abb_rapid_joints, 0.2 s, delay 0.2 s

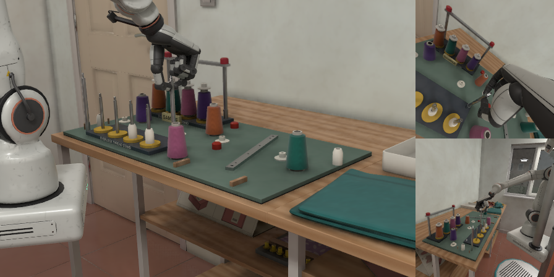R joints -39 -13 128 -13 33 0, 425 316 168, -1 0 -100, 82 57 -1, 0, tips 24 52 154, 26 80 156, 10 64 89, -15 60 80, -31 60 72. Torso joints 424. Base. Camera 281 -1173 466, 15 95 -28, 99 -17 -3
MoveAbsJ [-39.3,-12.6,127.6,-13.2,33.1,-0.4], vmax, fine, tool0;
g_MoveTo 0.0;
Set_thumb [23.6,51.7,154.0];
Set_index [25.9,80.2,156.1];
Set_middle [9.5,63.6,89.4];
Set_ring [-14.6,60.0,80.0];
Set_little [-31.2,59.6,72.5];
Set_torso [424.5];
Set_base [0.0,0.0,0.0];

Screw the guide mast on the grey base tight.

MoveAbsJ [-46.6,-12.0,127.0,-41.6,41.7,39.9], vmax, fine, tool0;
Set_thumb [25.8,58.7,150.9];
Set_index [27.0,74.2,153.3];
Set_middle [9.5,63.3,89.9];
Set_ring [-14.8,60.4,79.5];
Set_little [-30.4,58.8,72.5];
Set_base [0.0,0.1,0.0];
